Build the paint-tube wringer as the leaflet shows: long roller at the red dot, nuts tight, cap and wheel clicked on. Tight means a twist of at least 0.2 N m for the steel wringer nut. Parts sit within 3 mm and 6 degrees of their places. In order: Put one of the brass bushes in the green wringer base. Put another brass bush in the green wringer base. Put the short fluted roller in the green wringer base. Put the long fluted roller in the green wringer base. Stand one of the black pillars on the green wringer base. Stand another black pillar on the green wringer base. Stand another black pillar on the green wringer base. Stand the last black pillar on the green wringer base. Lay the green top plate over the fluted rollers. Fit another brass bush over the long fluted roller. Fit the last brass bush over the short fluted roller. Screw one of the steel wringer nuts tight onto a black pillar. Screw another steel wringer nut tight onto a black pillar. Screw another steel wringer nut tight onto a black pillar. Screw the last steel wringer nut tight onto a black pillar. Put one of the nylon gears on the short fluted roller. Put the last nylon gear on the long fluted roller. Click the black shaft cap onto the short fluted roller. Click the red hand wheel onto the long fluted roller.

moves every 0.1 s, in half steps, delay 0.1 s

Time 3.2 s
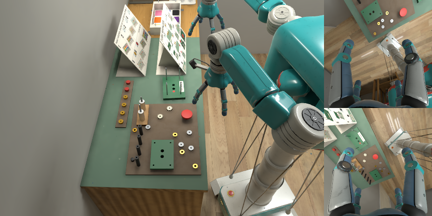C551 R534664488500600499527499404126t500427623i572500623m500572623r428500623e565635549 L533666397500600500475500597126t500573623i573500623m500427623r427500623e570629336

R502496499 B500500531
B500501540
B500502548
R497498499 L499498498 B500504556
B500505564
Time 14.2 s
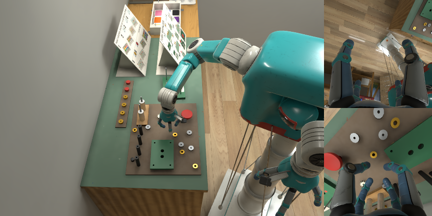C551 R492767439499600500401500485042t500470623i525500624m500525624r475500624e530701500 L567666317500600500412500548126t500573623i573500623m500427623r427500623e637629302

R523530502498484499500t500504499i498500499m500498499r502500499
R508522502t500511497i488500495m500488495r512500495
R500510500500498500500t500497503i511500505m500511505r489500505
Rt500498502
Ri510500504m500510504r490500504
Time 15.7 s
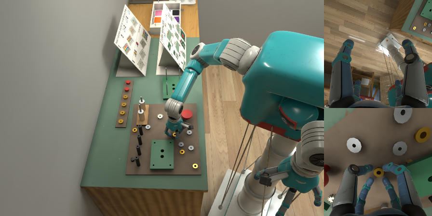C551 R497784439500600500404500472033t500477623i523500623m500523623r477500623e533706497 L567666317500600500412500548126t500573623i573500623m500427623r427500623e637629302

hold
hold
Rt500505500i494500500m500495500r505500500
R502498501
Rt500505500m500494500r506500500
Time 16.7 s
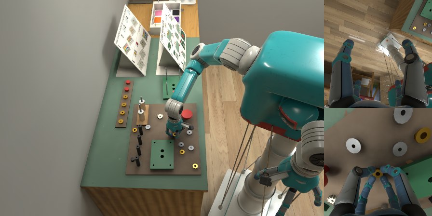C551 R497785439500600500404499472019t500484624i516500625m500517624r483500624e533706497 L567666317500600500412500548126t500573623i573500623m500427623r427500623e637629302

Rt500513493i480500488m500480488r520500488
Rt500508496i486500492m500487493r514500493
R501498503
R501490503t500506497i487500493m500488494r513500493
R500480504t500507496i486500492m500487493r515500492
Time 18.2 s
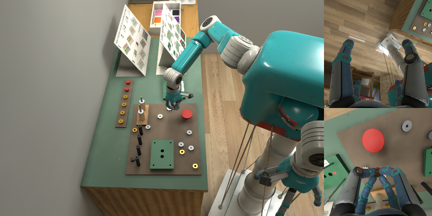C551 R497765472500600500411500454011t500488621i512500622m500512622r486500622e547680514 L567666317500600500412500548126t500573623i573500623m500427623r427500623e637629302

R501476606500484500500e577526491
R500480606500484500500e558522489
R500484606501484498500e537516491
R500488606501484498500e524516491
R499492607500482500500e515528487
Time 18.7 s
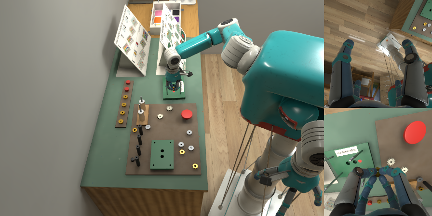C551 R497759497500600499418499443011t500488621i512500622m500512622r486500622e565685513 L567666317500600500412500548126t500573623i573500623m500427623r427500623e637629302

R498502605502482501500e507540481
R499512598502482501500e495548478
R499532583502484501500e483554475
R499554555500488500500e476556471
R500568529501492498500e474546475
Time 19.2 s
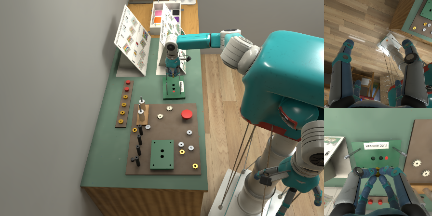C551 R497760525500600499428499431011t500488621i512500622m500512622r486500622e565695508 L567666317500600500412500548126t500573623i573500623m500427623r427500623e637629302

R499572511
R499564502
R500544500
R500524500
R500508500
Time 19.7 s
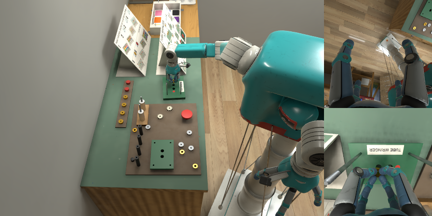C551 R497778530500600499431500428011t500488621i512500622m500512622r486500622e560704503 L567666317500600500412500548126t500573623i573500623m500427623r427500623e637629302

hold
hold
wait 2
R499502497
R500506496
R500508496
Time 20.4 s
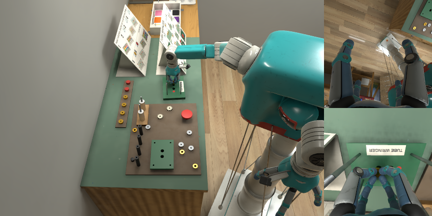C551 R497780530500600500431500428011t500488621i512500622m500512622r486500622e559705502 L567666317500600500412500548126t500573623i573500623m500427623r427500623e637629302

R501508498
R500508500
R500506500
hold
hold
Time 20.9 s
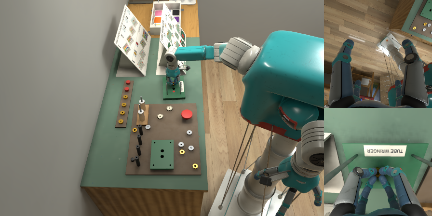C551 R497783530500600500431500428011t500488621i512500622m500512622r486500622e559705502 L568666317500600500412500548126t500573623i573500623m500427623r427500623e637629302

R502502501500486500500
R502502501500474500500
R502502501500476500500
R501502503500484500500
R499502502500496500500
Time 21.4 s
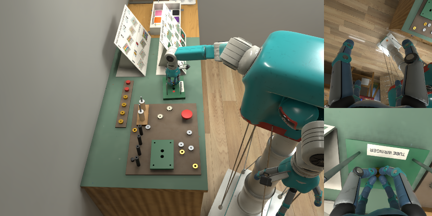C551 R497783530500600500441500419011t500488621i512500622m500512622r486500622e559705502 L567666317500600500412500548126t500573623i573500623m500427623r427500623e637629302

R498502504500508500500
R498502504499520502500
R497500501499528502500
R500498500500532500500
R500498500500530500500
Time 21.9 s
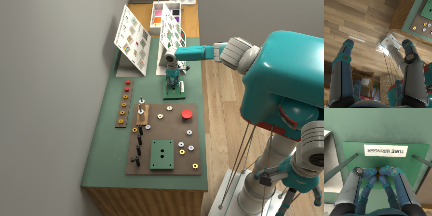C551 R496783530500600499431500428011t500488621i512500622m500512622r486500622e558705502 L567666317500600500412500548126t500573623i573500623m500427623r427500623e637629302

R501498498502524501500
R501498498502516501500
R503496499500502500500
R502496501500490500500
R502498501500480500500
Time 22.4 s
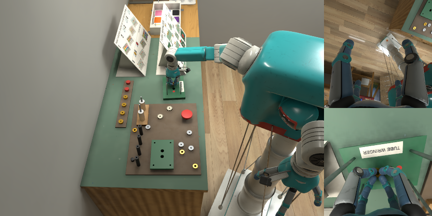C551 R497783529500600500422500438011t500488621i512500622m500512622r486500622e559706501 L567666317500600500412500548126t500573623i573500623m500427623r427500623e637629302

R499498502500474500500
R499498502498482499500
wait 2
R500498500
hold
R500502500
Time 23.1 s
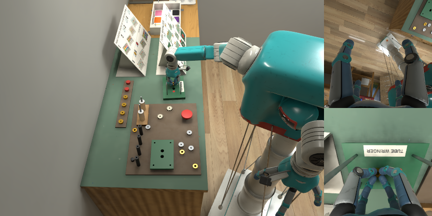C551 R496783530500600499431500428011t500488621i512500622m500512622r486500622e559705502 L567666317500600500412500548126t500573623i573500623m500427623r427500623e637629302

R500506500
R500506500
R502504501
hold
hold
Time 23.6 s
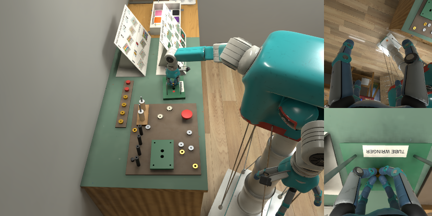C551 R496785530500600499431499428011t500488621i512500622m500512622r486500622e558706502 L567666317500600500412500548126t500573623i573500623m500427623r427500623e637629302

hold
Rt500507496i485500491m500487492r515500491
Rt500500499i495500496m500496496r506500496
Rt500492501i506500500m500507500r495500500
Rt500490502i510500501m500511501r491500501
Rt500490502i512500502m500512502r489500501
Rt500495501i507500501m500507502r493500501
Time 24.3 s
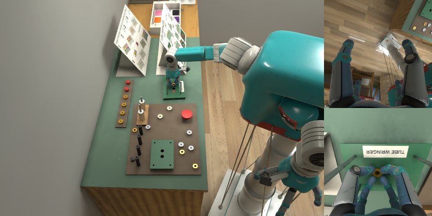C551 R496785530500600499431499428021t500482622i516500622m500516621r483500622e558706501 L567666317500600500412500548126t500573623i573500623m500427623r427500623e637629302

hold
hold
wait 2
R500484500
R500468500
R500448500e517486510
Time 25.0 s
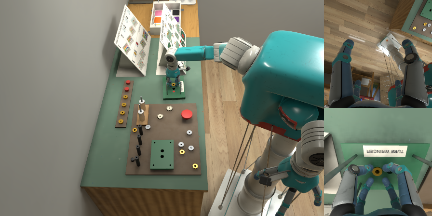C551 R496784529500600499431500428033t500477623i523500623m500523623r477500623e558705502 L567666317500600500412500548126t500573623i573500623m500427623r427500623e637629302

R500432500e520480514
R497414497e520470518
R492408490e514478513
R477418469500500500500e499496502
R463436447e483504499
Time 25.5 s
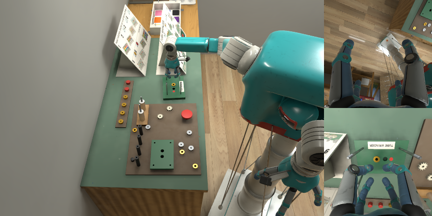C551 R496765529500600500431500428033t500477623i523500623m500523623r477500623e563700505 L567666317500600500412500548126t500573623i573500623m500427623r427500623e637629302

R450452431e470506497
R448466421
R446474411
R448480408
R453484406500500500500e451510491
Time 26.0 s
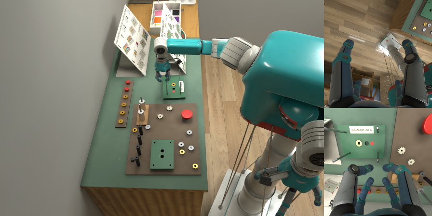C551 R483753510500600500431500428033t500477623i523500623m500523623r477500623e555702504 L567666317500600500412500548126t500573623i573500623m500427623r427500623e637629302

R459488404
R465492400
R468494397e453518478
R477498397e453502487
R484500396e455494492
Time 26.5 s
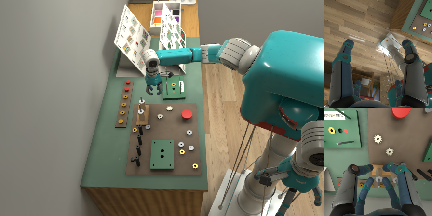C551 R472750480500600500431500428033t500477623i523500623m500523623r477500623e542706500 L567666317500600500412500548126t500573623i573500623m500427623r427500623e637629302

R495504396499500502500e456490495
R502506395e458502485
R512506398e461506480
R521508397e462506478
R531512400
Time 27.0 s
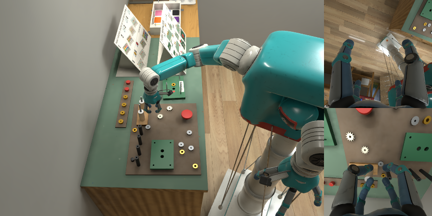C551 R472752452500600500431500428033t500477623i523500623m500523623r477500623e531705497 L567666317500600500412500548126t500573623i573500623m500427623r427500623e637629302

R538514403e472518470
R548514405e473512472
R554516412e480520467
R561518416e489532462
R566518418e481522465
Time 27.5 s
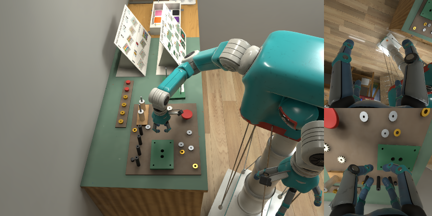C551 R484756427500600500431500428033t500477623i523500623m500523623r477500623e523709489 L567666317500600500412500548126t500573623i573500623m500427623r427500623e637629302

R571520423e486522465
R573522428
R578526431
R581528434
R581530438
